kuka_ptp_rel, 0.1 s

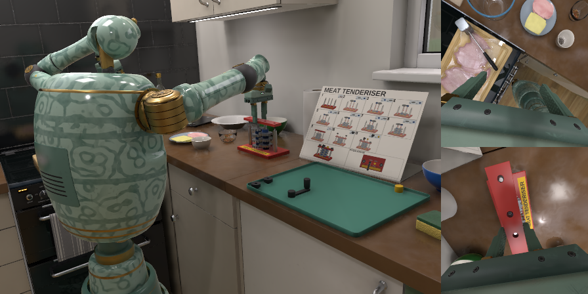R joints 109 11 -103 41 -111 111 -80, 642 -158 137, 0 0 -100, -95 30 0, 36. L joints 166 77 -116 131 159 -127 99, 336 330 284, 29 0 -96, 0 -100 0, 110. Torso joints 318. Base. Camera -595 -968 446, 74 61 -27, 62 -78 -6

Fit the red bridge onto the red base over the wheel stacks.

R: PTP_REL {A1 -0.57, A2 0.18, A3 0.11, A4 0.36, A5 -0.03, A6 -0.70, A7 0.54}
R: GRIP(25.7)
